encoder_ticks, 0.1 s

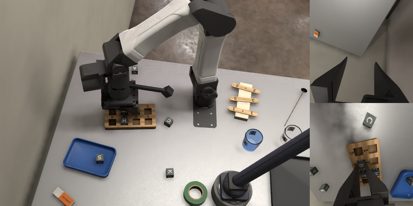R joints 16 1 124 55 90 11, 266 -234 31, 0 -1 -100, -9 100 -1, 19. L joints -17 -23 126 46 72 -9, 319 329 129, 57 -15 -81, 1 98 -18, 75. Camera 217 345 973, 0 -54 -84, -100 -4 3
2229,2064,3460,2671,3076,2172,19,1859,1782,3477,2568,2866,1947,75

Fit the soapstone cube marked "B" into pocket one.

2230,2064,3454,2680,3077,2172,15,1859,1782,3477,2568,2866,1947,75
